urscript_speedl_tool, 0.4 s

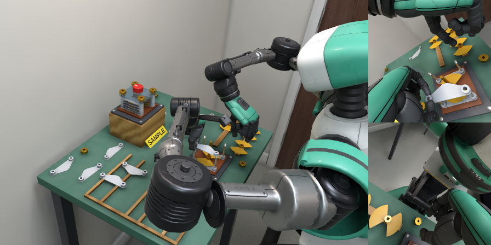R 227 608 822, -1 100 -1, 86 1 -51, 14, tips 15 26 124, 15 67 125, 6 44 75, -10 40 66, -22 39 59. L 84 634 793, 1 100 0, -28 0 -96, 3, tips 17 -33 107, 18 -57 109, 7 -45 62, -10 -43 56, -22 -42 51. Base. Camera 709, 5 57 82, 100 -8 0

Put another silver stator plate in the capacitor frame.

speedl(in_tool([0.000, 0.000, 0.000, 0.00, 0.00, 0.00]), a=5) # right
rq_move(216) # right
set_thumb([0.000, 0.000, 0.000]) # right
set_index([0.000, 0.000, 0.000]) # right
set_middle([0.000, 0.000, 0.000]) # right
set_ring([0.000, 0.000, 0.000]) # right
set_little([0.000, 0.000, 0.000]) # right
speedl(in_tool([0.000, -0.001, 0.020, 0.00, 0.00, 0.00]), a=5) # left
rq_move(254) # left
set_thumb([0.000, 0.000, 0.000]) # left
set_index([0.000, 0.000, 0.000]) # left
set_middle([0.000, 0.000, 0.000]) # left
set_ring([0.000, 0.000, 0.000]) # left
set_little([0.000, 0.000, 0.000]) # left
set_base([0.000, 0.000, 0.000])
